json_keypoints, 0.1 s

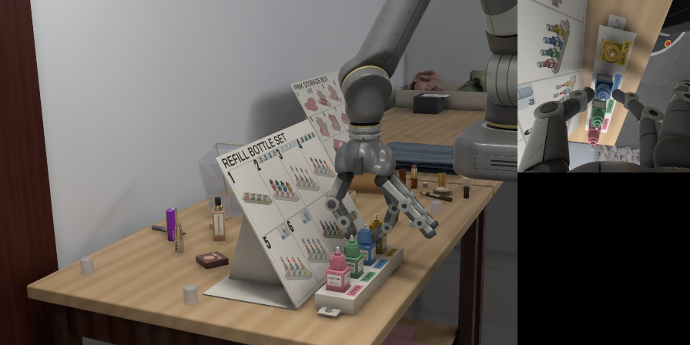R 282 342 99, 0 0 -100, -99 -13 0, 31, tips 0 -29 176, 30 122 159, 0 25 178, -30 124 157. Base. Camera -167 1629 543, 45 -86 -24, -89 -46 -3
{"arm": {"points": [282.2, 342.4, 218.6, 307.0, 345.8, 98.6, 256.9, 339.2, 98.7], "thumb": [0.0, -28.6, 175.5], "index": [30.3, 122.0, 159.5], "middle": [0.0, 25.3, 178.1], "ring": [-30.3, 124.4, 157.0]}, "base": [0.0, 0.0, 0.000]}

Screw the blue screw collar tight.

{"arm": {"points": [282.4, 342.6, 216.6, 303.2, 346.1, 96.6, 261.2, 339.2, 96.7], "thumb": [0.0, -24.6, 175.5], "index": [30.3, 125.1, 156.4], "middle": [0.0, 20.3, 178.1], "ring": [-30.3, 124.4, 157.8]}, "base": [-0.2, 0.0, -0.001]}
